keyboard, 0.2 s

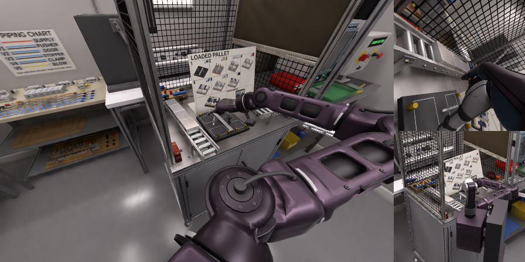R 93 344 446, -14 93 33, -90 -26 34, 61, tips 12 -11 103, 13 89 104, 5 37 62, -9 33 56, -18 33 50. Base. Head -60 43. Camera 447, 0 68 73, 100 0 0

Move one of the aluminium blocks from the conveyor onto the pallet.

> d1 r7 x1
